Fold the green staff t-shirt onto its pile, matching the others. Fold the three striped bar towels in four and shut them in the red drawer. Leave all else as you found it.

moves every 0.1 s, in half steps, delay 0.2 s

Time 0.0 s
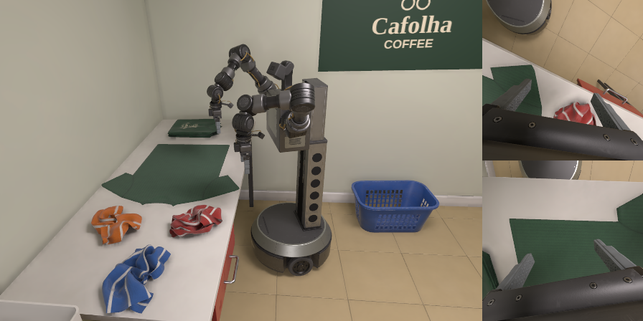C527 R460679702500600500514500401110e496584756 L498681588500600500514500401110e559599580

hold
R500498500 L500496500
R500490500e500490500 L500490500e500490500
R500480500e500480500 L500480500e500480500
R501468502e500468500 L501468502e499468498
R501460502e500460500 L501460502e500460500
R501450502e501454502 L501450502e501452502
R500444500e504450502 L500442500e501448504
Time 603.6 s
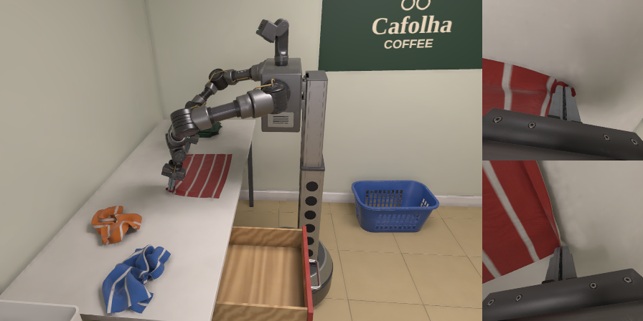C527 R405724723469595504406469513002e463618751 L401724614469595504406469513003e439617567

hold
L498504501
R500500500 L497508500500500500519
L497508500
L499504498500500503500
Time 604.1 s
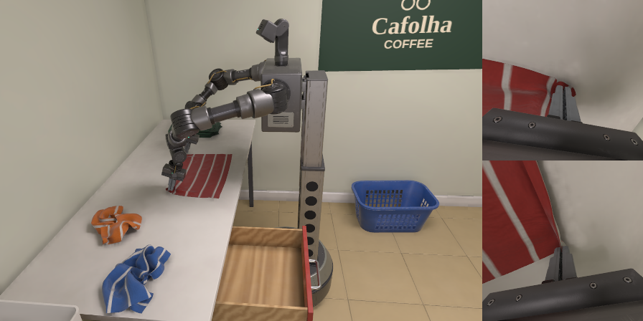C527 R405724723469595504406469513002e463618751 L401725614469595504406469513003e439617567

L500500500501500504500
L499500498501500504500
L488500496501500504500
L477500492501500504500
L466500490501500504500e504514492
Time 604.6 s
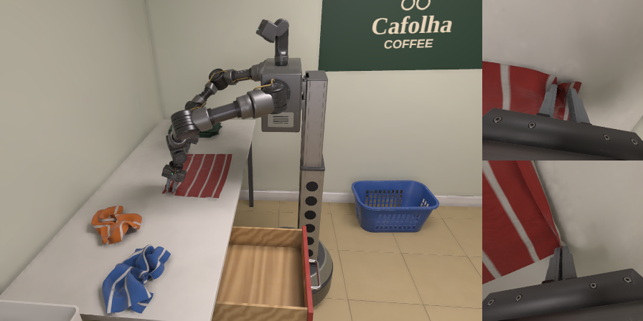C527 R405724723469595504406469513002e463618751 L400725614467594505407466513022e440618567

L460500489501500504500e504516495
L459502487501500504500
L457498489501500504500
L459498490501500504500
L461496491501500504500
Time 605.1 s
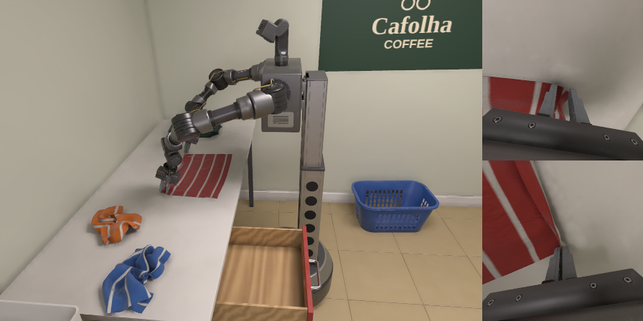C527 R405724723469595504406469513002e463618751 L390725611463593505408463513022e440620566

L466490490501500504500
L471482491501500504500
L482486496
hold
hold
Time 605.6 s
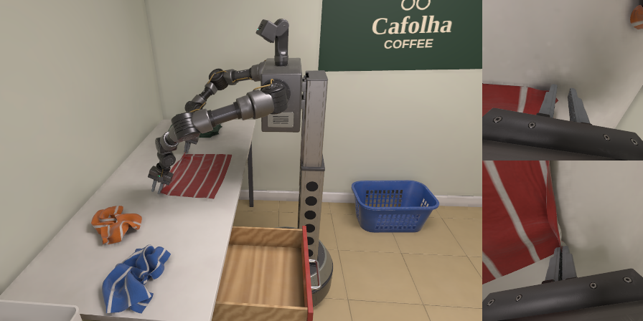C527 R405724723469595504406469513002e463618751 L382723609460592506409460513022e440620567

L500498500
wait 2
L506484498499500496504
L513464501499500491513
L521444505498500487500
L532436507497500482507
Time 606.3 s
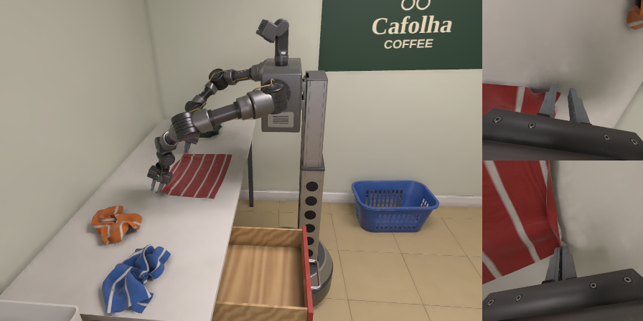C527 R405724723469595504406469513002e463618751 L383721609462592505409461513032e440617566

L543436509496500481500e494444499
L549442510497500482503e494450502
L544458510498500484500
L536470509498500487500
L521486505
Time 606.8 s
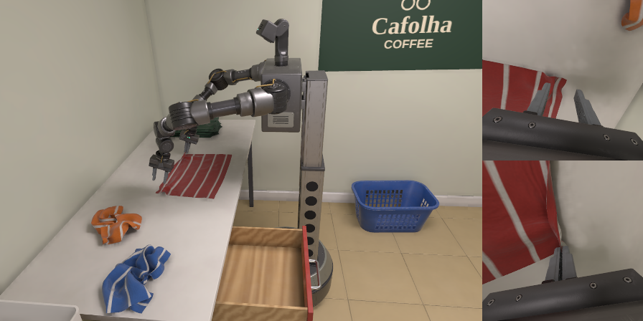C527 R405724723469595504406469513002e463618751 L392706611475597503404475513045e439605565

hold
hold
hold
hold
L503500500
R506500501 L507500500 B502500500
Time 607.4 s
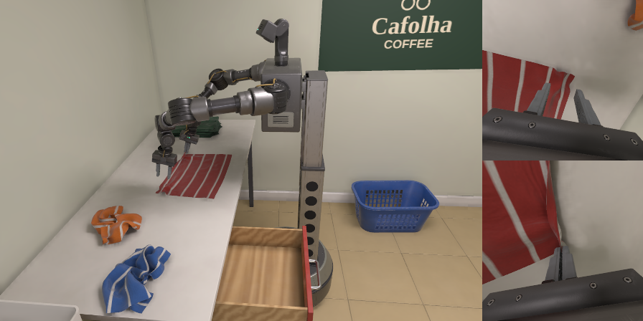C527 R405724723469595504406469513002e463618751 L396703612479598502403479514045e439604566

R512500499 L512500499 B505500500
R516500498 L515500497 B509500500
R519500496 L519500496 B511500500
R524500495 L524500495 B513500500
R528500495 L529500496 B514500500
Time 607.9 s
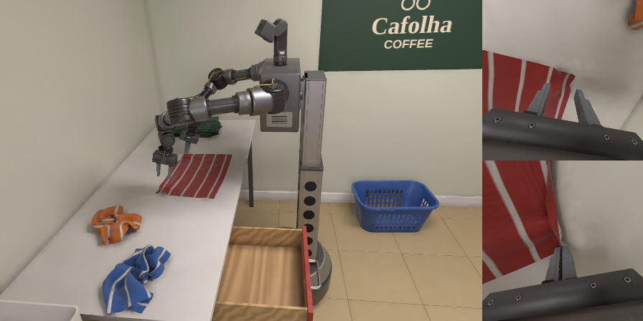C527 R405724723469595504406469513002e461618753 L396703612479598502403479514045e436604564

R532500497 L531500495 B515500500
R532500497 L531500495 B515500500
R532500497 L531500495 B515500500
R531500495 L532500497 B515500500
R529500496 L529500496 B514500499
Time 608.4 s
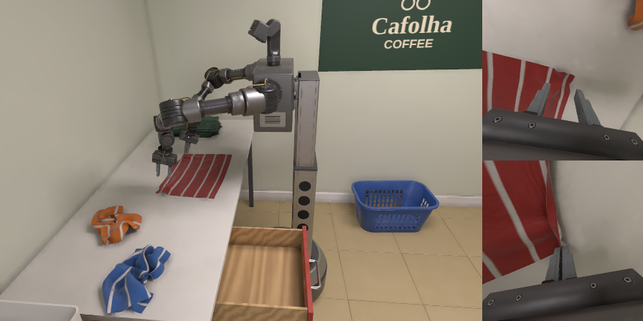C527 R405723723469595504406469513002e455617758 L396703612479598502403479514045e429604561

R527500496 L527500496 B513500499
R522500497 L522500497e501492494 B511500500
R518500497 L518500497 B508500500
R512500499 L512498499 B506500500
R507498500 L507498500
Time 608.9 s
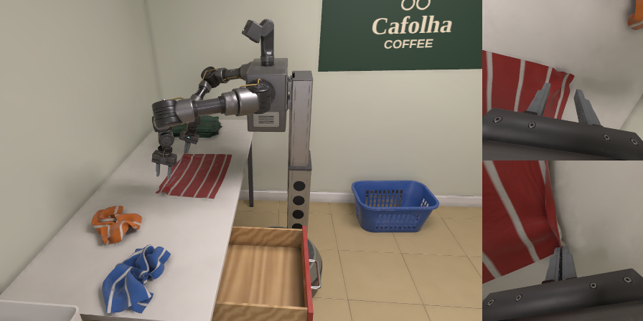C527 R405724723469595504406469513002e450617761 L395704612479598502403479514045e424603560

hold
hold
hold
R500500500
L500500500
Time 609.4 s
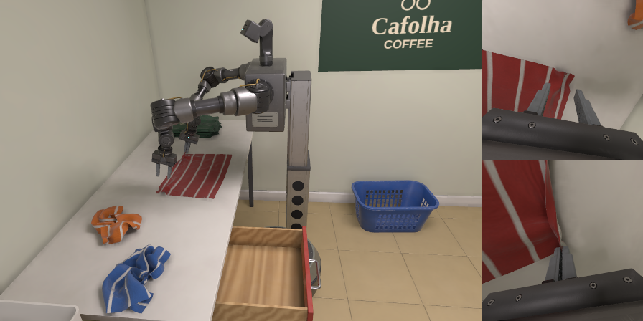C527 R405723723469595504406469513002e450617762 L395703612479598502403479514045e423603560

hold
hold
L495508503499500496500
L487518506500502493500
L479532512499502488500
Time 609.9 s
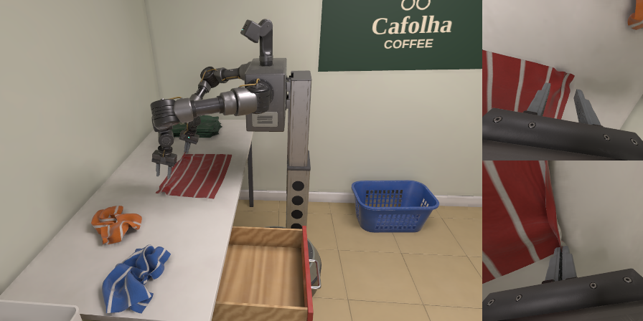C527 R405723723469595504406469513002e450617762 L395704612481598502403481514045e423603560

L475540513498502484500
L476548515496502481500
L478552511496502481500
L484556509497502482500
L490556503500502486500
